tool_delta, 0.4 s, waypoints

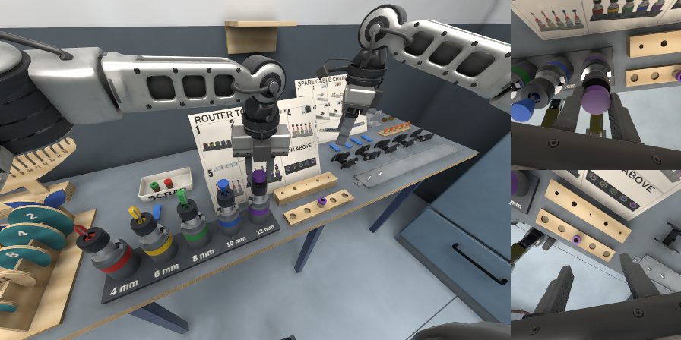R 224 219 393, 0 100 1, 38 0 93, 62. L 9 279 298, 0 100 0, 100 0 6, 33. Base. Camera 464, 0 66 75, 100 0 0

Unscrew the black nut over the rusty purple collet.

R500500500 L500500438500500500490 B500500500
